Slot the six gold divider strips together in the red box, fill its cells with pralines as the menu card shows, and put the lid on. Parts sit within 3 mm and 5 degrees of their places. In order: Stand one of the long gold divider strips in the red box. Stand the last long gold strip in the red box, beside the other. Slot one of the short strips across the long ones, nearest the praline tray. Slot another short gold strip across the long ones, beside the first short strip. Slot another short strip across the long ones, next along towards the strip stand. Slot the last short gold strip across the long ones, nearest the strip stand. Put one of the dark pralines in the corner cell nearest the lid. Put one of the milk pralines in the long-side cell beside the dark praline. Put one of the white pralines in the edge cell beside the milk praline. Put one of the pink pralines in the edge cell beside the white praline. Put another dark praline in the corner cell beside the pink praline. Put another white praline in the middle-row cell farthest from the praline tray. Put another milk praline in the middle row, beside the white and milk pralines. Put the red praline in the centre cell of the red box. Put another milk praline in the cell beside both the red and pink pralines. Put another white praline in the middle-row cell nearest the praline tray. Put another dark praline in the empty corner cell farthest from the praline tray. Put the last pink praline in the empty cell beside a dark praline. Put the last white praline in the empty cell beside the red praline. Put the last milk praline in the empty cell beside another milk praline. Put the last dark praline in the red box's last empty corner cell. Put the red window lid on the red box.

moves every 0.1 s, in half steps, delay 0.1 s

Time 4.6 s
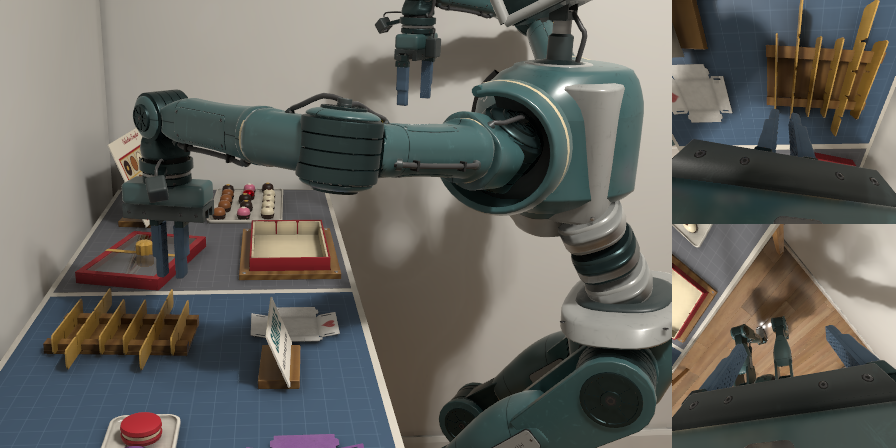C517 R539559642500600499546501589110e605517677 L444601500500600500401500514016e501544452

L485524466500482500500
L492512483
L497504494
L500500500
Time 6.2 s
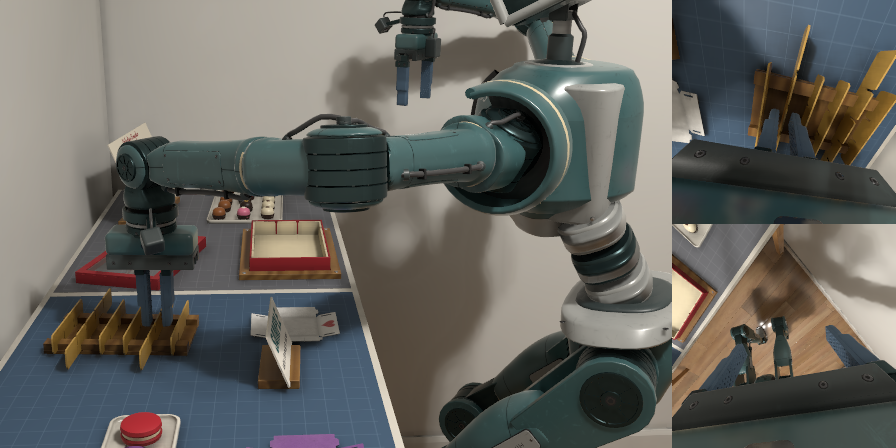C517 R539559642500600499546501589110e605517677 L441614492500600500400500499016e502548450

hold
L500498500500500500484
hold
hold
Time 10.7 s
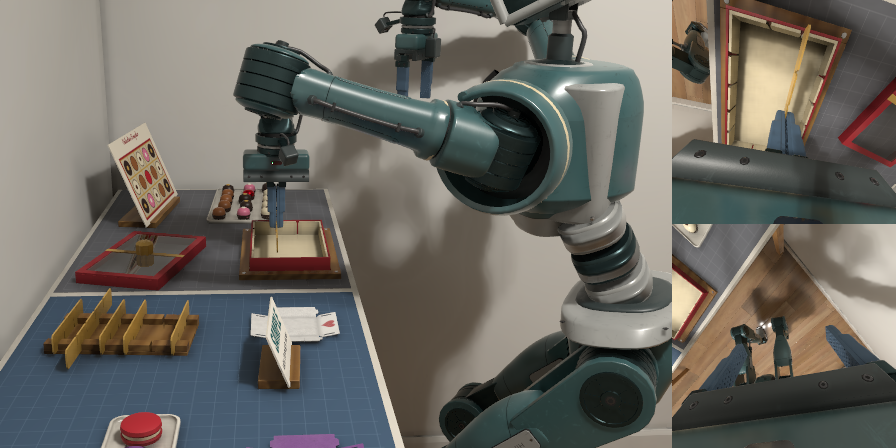C517 R539559642500600499546501589110e605517677 L475606579500600500400500491001e479533506

L500512500
L500514500
L500518500
L500518500
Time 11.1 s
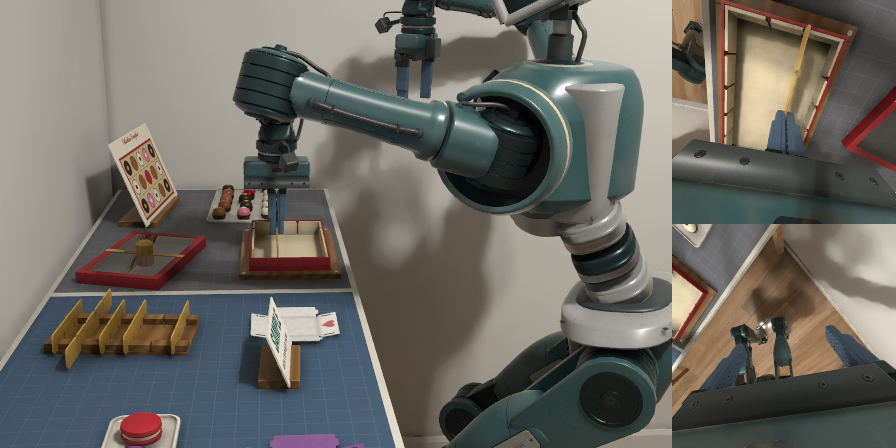C517 R539559642500600499546501589110e605517677 L475609579500600500400500492001e479535506

L500516500
L500516500
L500516500
L500514500
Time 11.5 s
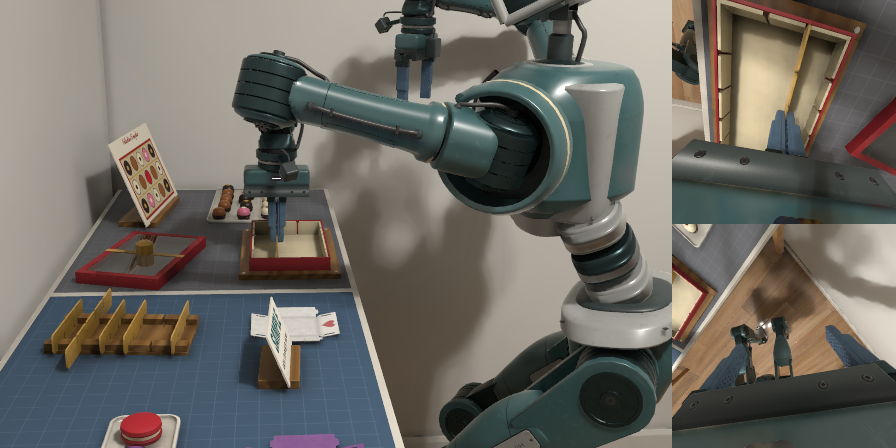C517 R539559642500600499546501589110e605517677 L475613579500600500400500492001e478536507

hold
hold
L500504500500500500515
hold
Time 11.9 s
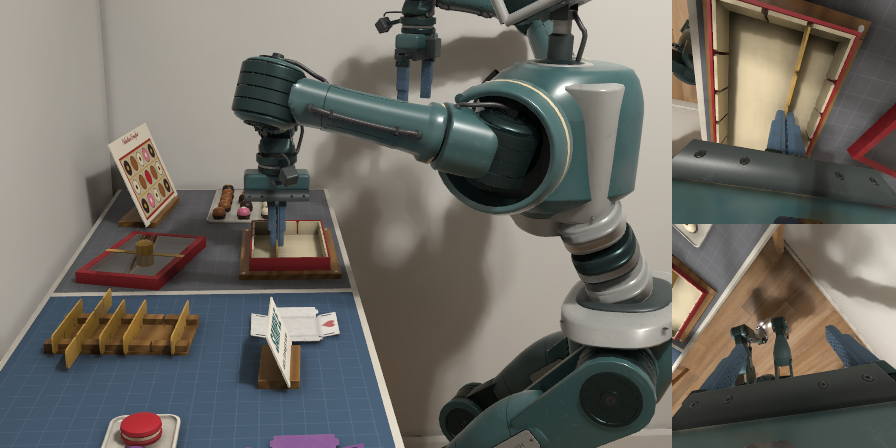C517 R540559642500600499546501589110e605516677 L475614579500600500400500492001e478537507

hold
hold
L500494500
L495476493
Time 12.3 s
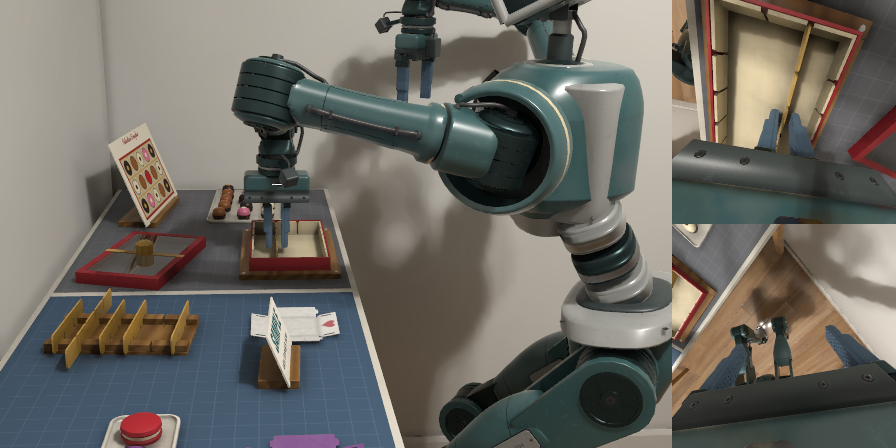C517 R539559642500600499546501589110e605517677 L475615579500600500400500492016e478537507

L487456481
L472456457e508480453
L455466433500502500500e509488434
L447480418e512498424
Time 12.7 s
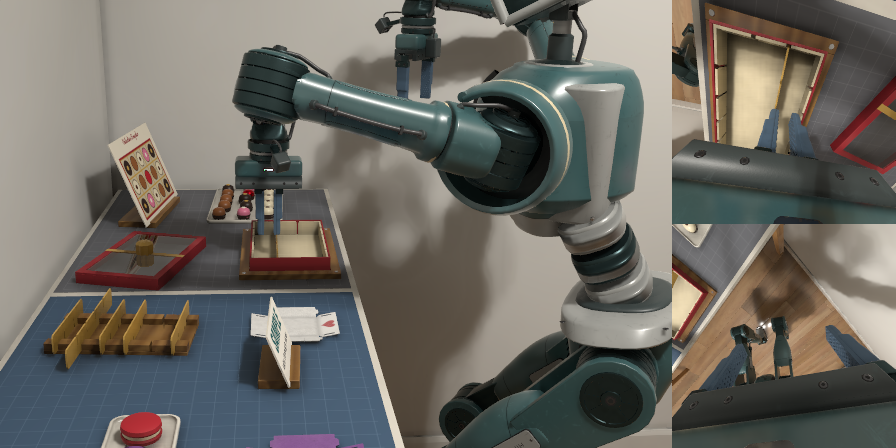C517 R540559642500600499546501589110e605517677 L471606572500600501400500492016e479534501

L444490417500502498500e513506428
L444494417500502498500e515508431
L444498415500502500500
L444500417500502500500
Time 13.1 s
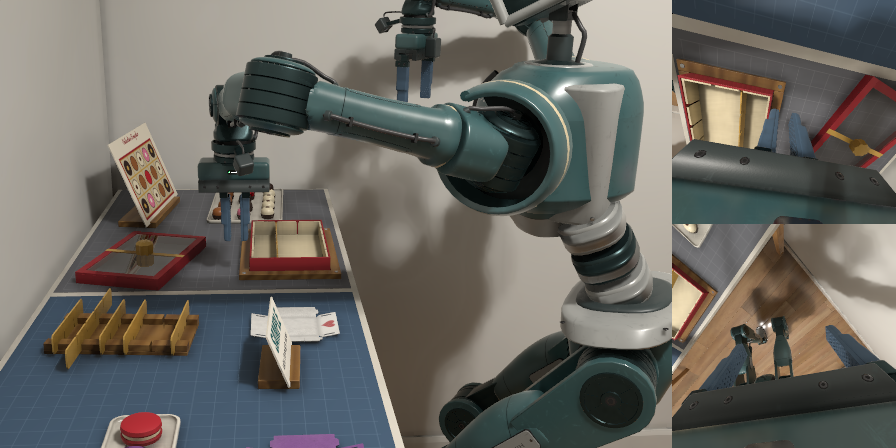C517 R539559642500600499546501589110e605517677 L459604553501600501400501493016e482535485

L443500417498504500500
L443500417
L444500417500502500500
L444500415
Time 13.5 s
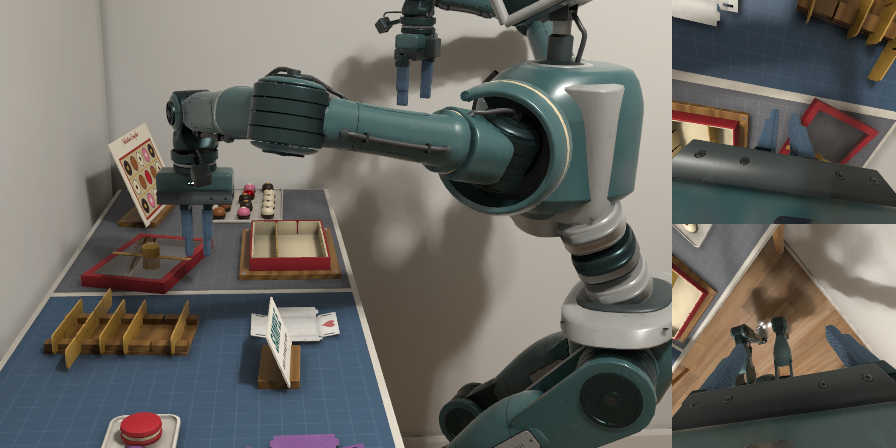C517 R539559642500600499546501589110e605517677 L446604535500600500400500496016e486539473

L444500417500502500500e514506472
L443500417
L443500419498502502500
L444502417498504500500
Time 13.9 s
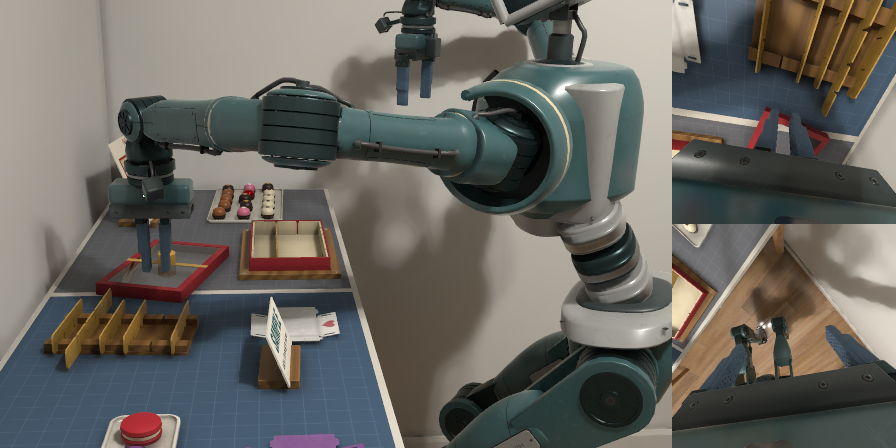C517 R540559642500600499546501589110e605516677 L434604516500600501400500497016e489541466

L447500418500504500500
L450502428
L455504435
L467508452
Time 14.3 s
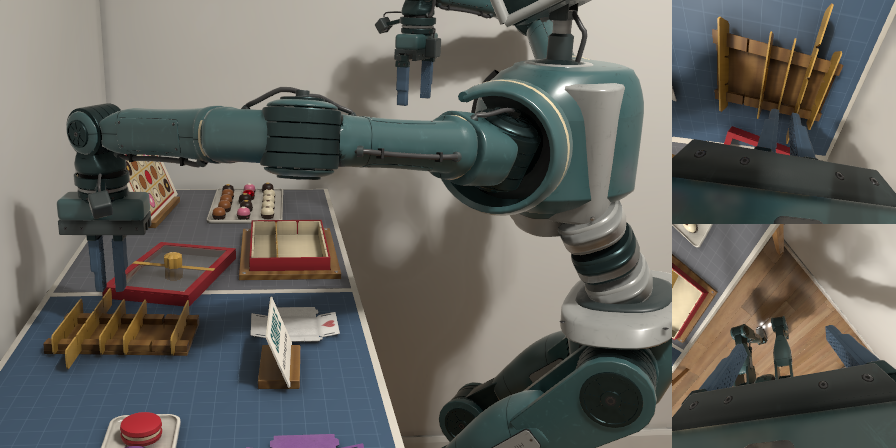C517 R539559642500600499546501589110e605517677 L423604498500600500400500499016e490543465

L477508465
L486504484
L496502497
hold
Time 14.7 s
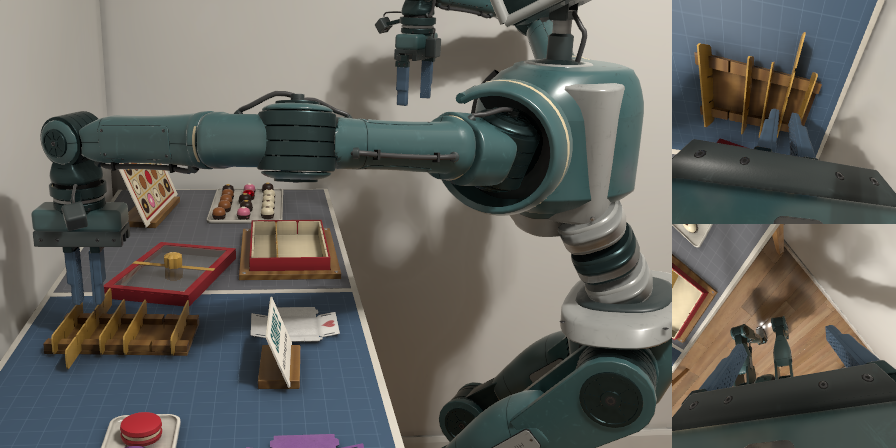C517 R539559642500600499546501589110e605517677 L419606492500600500400500499016e489545466

hold
L500518500
L500534500
L500538500
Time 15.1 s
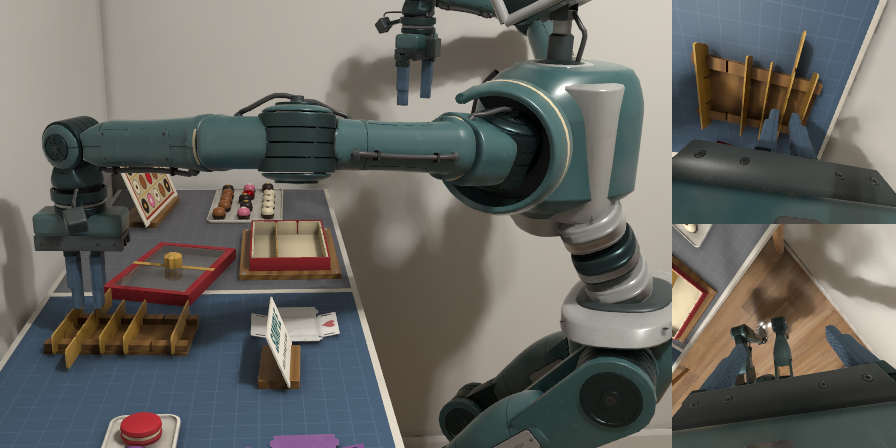C517 R540559642500600499546501589110e605517677 L419608492500600500400500499016e489545466

L500530500
L500516500e500498502
hold
hold
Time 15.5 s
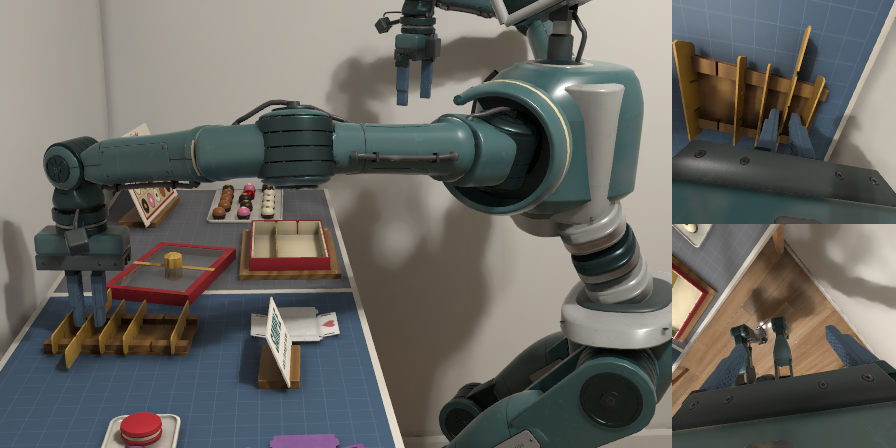C517 R539559642500600499546501589110e605517677 L419614492500600500400500499016e488547466

L500500500500500500484
hold
hold
hold
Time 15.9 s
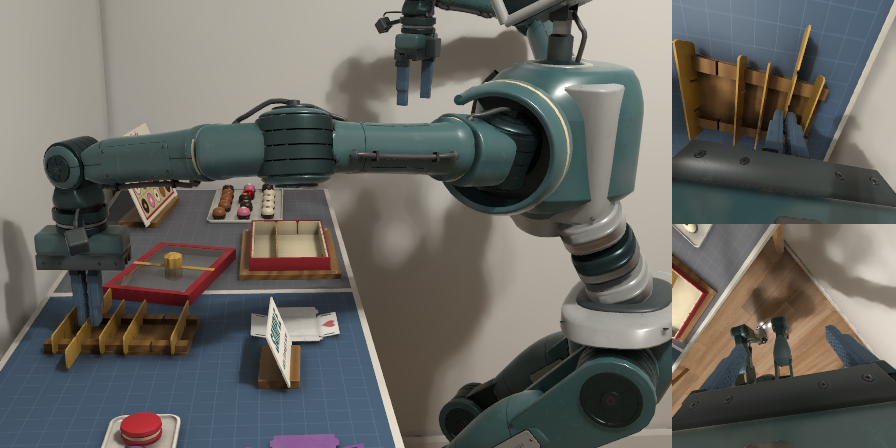C517 R539559642500600499546501589110e605517677 L419614492500600500400500499002e488546467

hold
hold
L500470500
L507442507
L529440536
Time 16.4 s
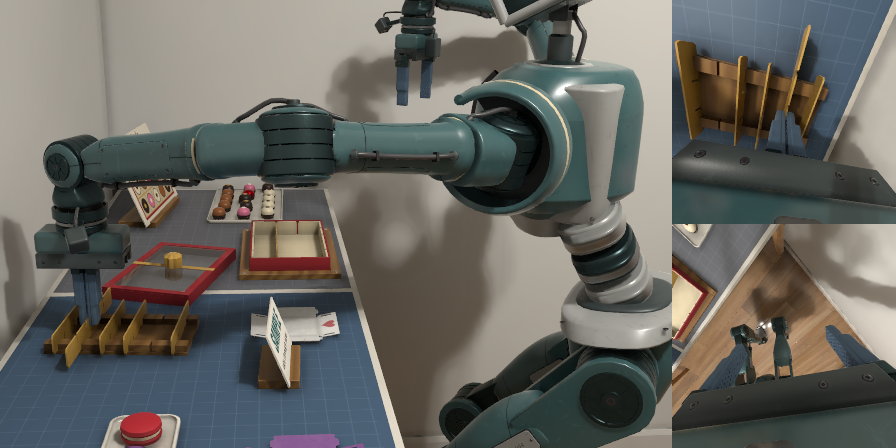C517 R539559642500600499546501589110e605517677 L419611492500600500400500499001e489546466

L551458566
L563474580500498500500
L568486584
L568494586e501486504
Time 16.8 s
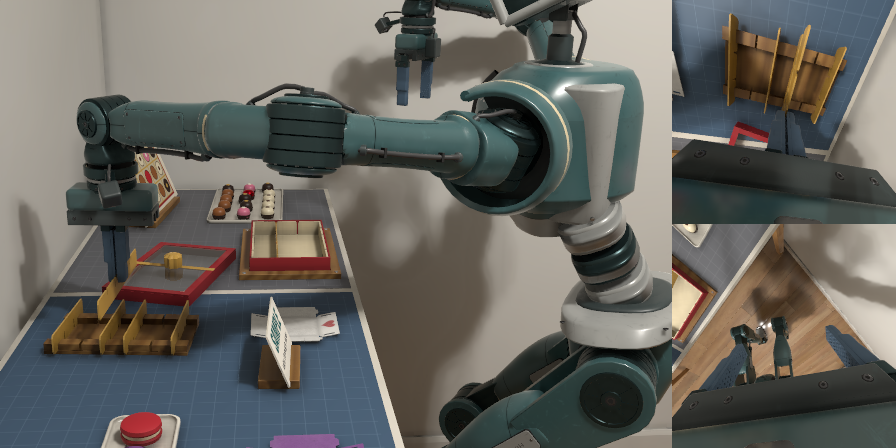C517 R539559642500600499546501589110e605517677 L428601504499600500400499498001e491542463

L566500586500498498500e496482513
L566500586500496498500
L566500586
L568502588502498500500
